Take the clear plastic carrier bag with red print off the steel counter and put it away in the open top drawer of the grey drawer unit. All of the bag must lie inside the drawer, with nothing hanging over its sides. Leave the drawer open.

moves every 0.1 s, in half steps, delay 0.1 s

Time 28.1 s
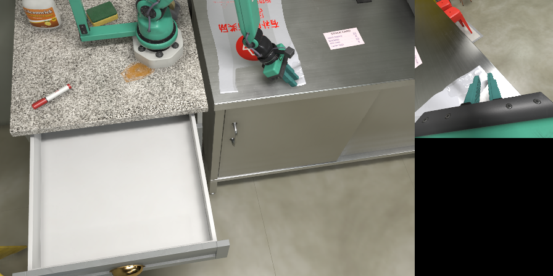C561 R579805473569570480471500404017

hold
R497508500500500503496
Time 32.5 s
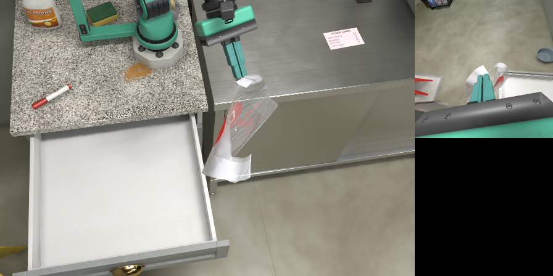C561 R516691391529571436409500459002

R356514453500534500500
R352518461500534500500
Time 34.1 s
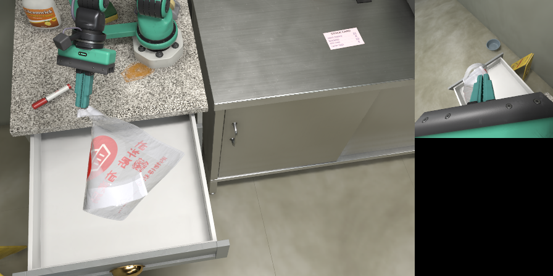C561 R435711386484571431403500524002

hold
hold
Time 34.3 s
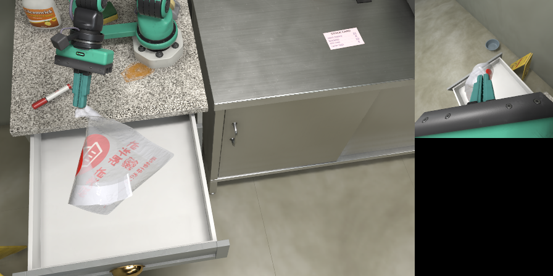C561 R435711386483571431403500524002

hold
hold
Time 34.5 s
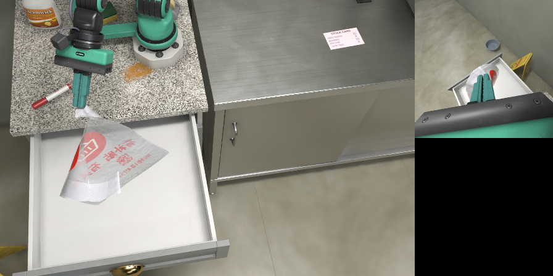C561 R435711386483571431403500524002

hold
hold
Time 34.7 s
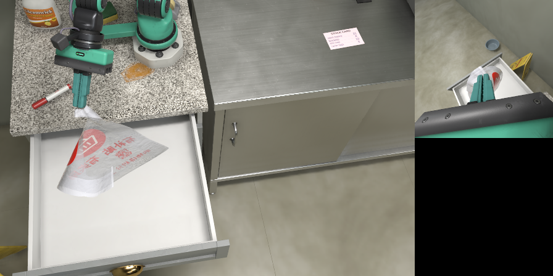C561 R435711386483571431403500524002

hold
hold
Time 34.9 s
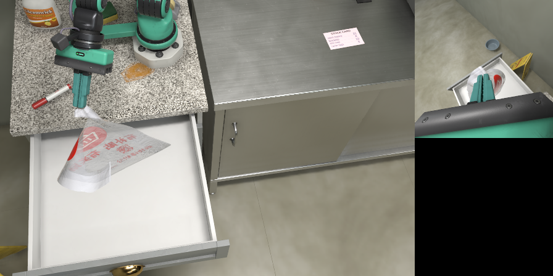C561 R435711386483571431403500524002

hold
hold
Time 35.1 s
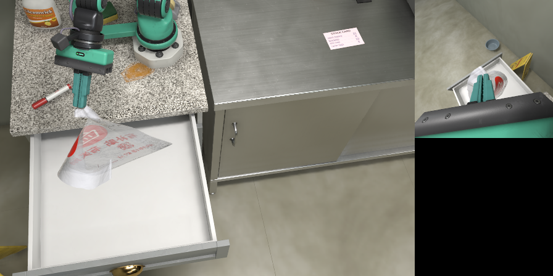C561 R435711386483571431403500524002

hold
hold
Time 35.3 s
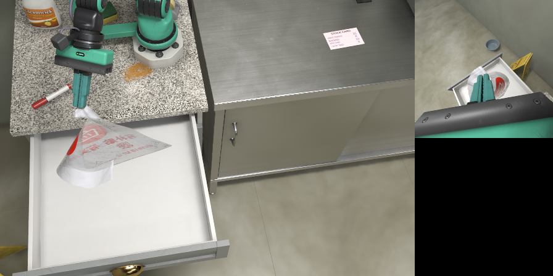C561 R435711386483571431403500524002

hold
hold
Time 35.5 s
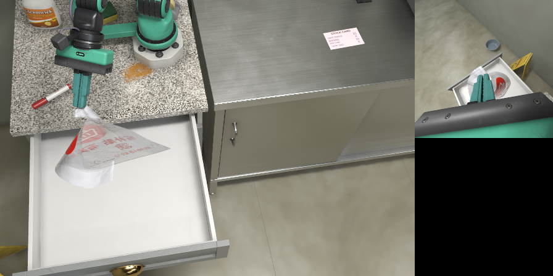C561 R435711386483571431403500524002

hold
hold
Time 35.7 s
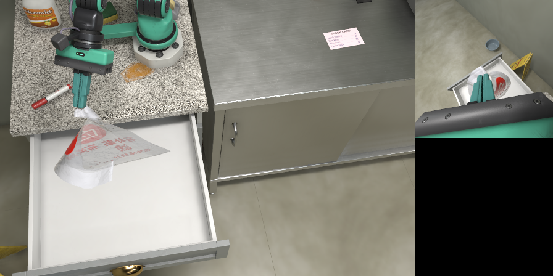C561 R435711386483571431403500524002

hold
hold
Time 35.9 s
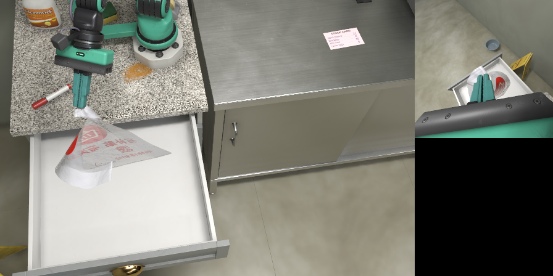C561 R435711386483571431403500524002

hold
hold
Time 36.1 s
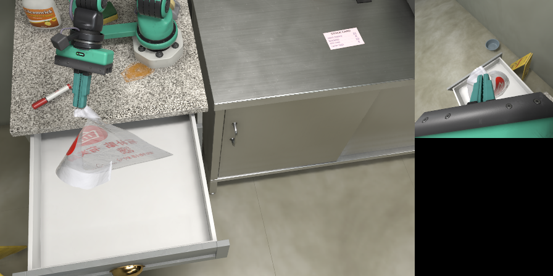C561 R435711386483571431403500524002

hold
hold
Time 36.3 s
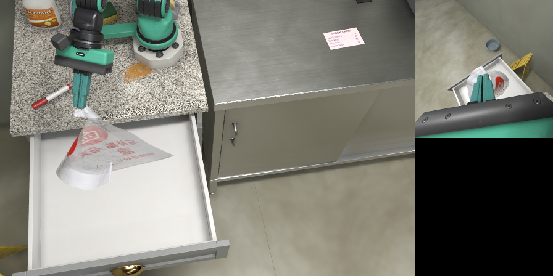C561 R435711386483571431403500524002

hold
hold
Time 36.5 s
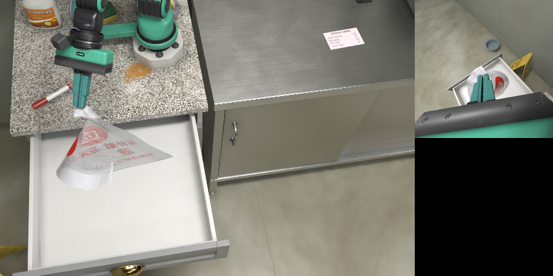C561 R435711386483571431403500524002

hold
hold
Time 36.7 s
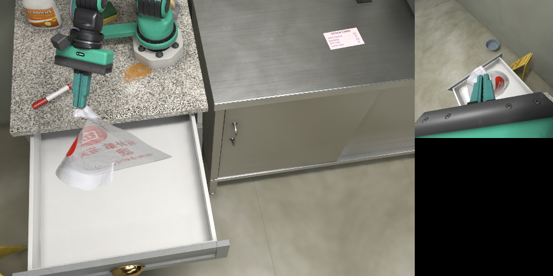C561 R435711386483571431403500524002

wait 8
R498524496
R494550491
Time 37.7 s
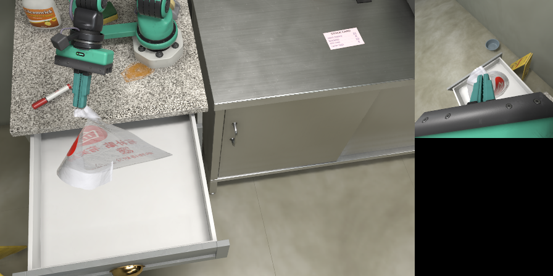C561 R435711386483571431403500524002

R489586485499500502500
R488606479
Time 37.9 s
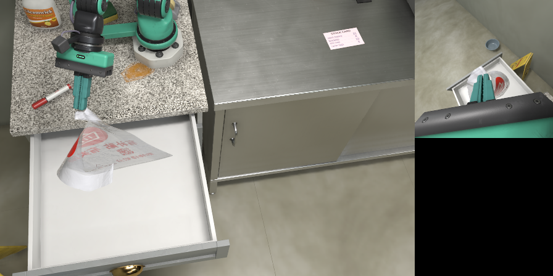C561 R434716385483571431403500524002

R487620473
R487624471
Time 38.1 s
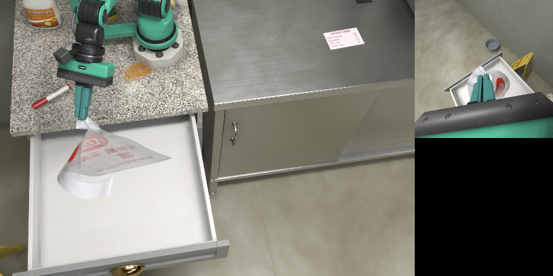C561 R433725383483570431403499524002

R486626468498502499500
R488626466497502500500
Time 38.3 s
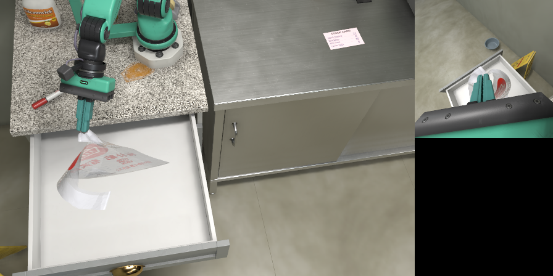C561 R432736381483570431403499524002

R489626465
R488624462
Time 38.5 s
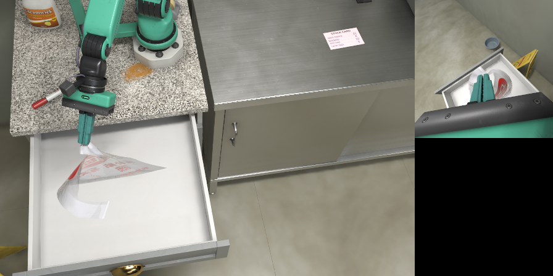C561 R431746377482570431403500524002

R490624460499500502500
R490622460
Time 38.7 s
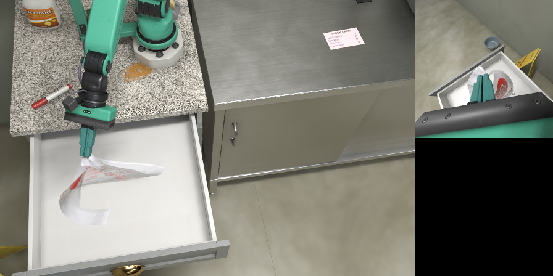C561 R430757374482570430403500524002

R490622460497500500500
R491622458497500500500
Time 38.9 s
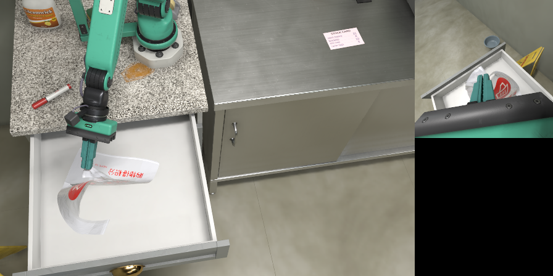C561 R429767371482569430403499524002

R491622458
R492624457
